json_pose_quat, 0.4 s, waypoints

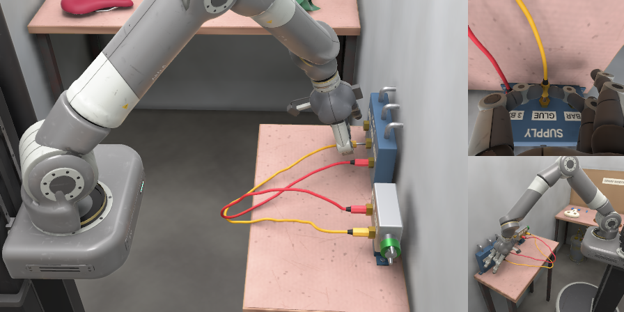R 598 351 62, 33 1 -95, 2 100 2, 8, tips 0 -18 159, 30 93 177, 0 13 160, -30 101 175. Camera 422 -754 969, -6 76 -65, 100 5 -4
{"arm": {"position": [0.598, 0.351, 0.062], "rotation": [0.165, 0.014, 0.986, 0.009], "gripper": 0.008, "thumb": [0.000, -0.018, 0.159], "index": [0.030, 0.093, 0.177], "middle": [0.000, 0.013, 0.160], "ring": [-0.030, 0.101, 0.175]}}

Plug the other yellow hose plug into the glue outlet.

{"arm": {"position": [0.601, 0.351, 0.062], "gripper": 0.000, "thumb": [0.000, -0.009, 0.153], "index": [0.030, 0.093, 0.176], "middle": [0.000, 0.000, 0.153], "ring": [-0.030, 0.107, 0.170]}}
